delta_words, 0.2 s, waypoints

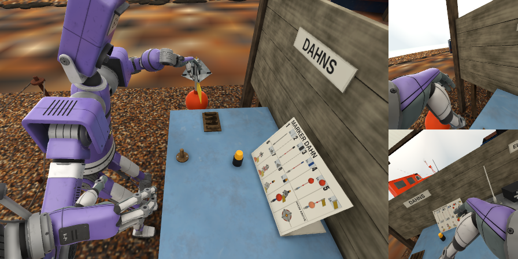R -149 368 199, 24 47 85, 96 0 -27, 96, tips 15 -12 123, 21 106 124, 4 106 125, -13 107 122. L 5 557 1026, 52 85 -2, -39 22 -89, 73, tips 15 -3 124, 24 -90 125, 6 -90 125, -10 -40 66. Base. Camera 1658, -1 71 71, 100 2 0

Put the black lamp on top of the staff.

Rt500500500i500500500r500500500 L right 24 down 10 near 48 tipaway 2 cw 7 tipleft 3t500500500i500500500m500500500r500500500 B500500500
